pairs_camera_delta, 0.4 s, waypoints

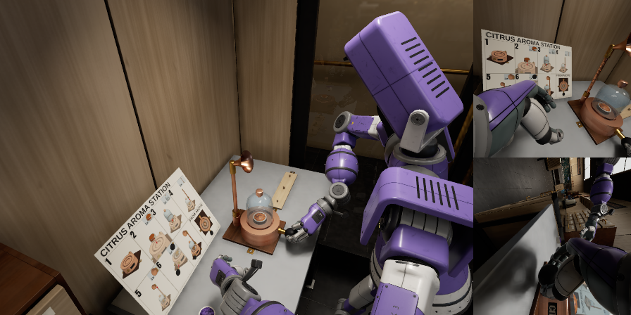R 208 280 1070, -64 49 59, -43 40 -81, 40, tips 17 19 124, 24 74 125, 7 74 125, -10 43 56. L 0 318 848, 39 23 89, 86 24 -44, 44, tips 15 -17 124, 24 -76 125, 6 -76 125, -10 -40 66. Base. Camera 1749, -5 -83 -55

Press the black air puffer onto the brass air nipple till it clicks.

R: position x=-16 y=-4 z=+8 rotation rx=+0.5 ry=+0.2 rz=+0.9 grip=-15 thumb thumb_x=+1 thumb_y=+31 thumb_z=-9 index index_x=-2 index_y=-14 index_z=-3 middle middle_x=-1 middle_y=-15 middle_z=-5 ring ring_x=+0 ring_y=+0 ring_z=+0 | L: position x=-2 y=+1 z=+1 rotation rx=+0.0 ry=+0.0 rz=-0.1 grip=+1 thumb thumb_x=+0 thumb_y=+0 thumb_z=+0 index index_x=+0 index_y=+0 index_z=+0 middle middle_x=+0 middle_y=+1 middle_z=+0 ring ring_x=+0 ring_y=+0 ring_z=-1 | base forward=+0 left=+0 turn_left=+0.0
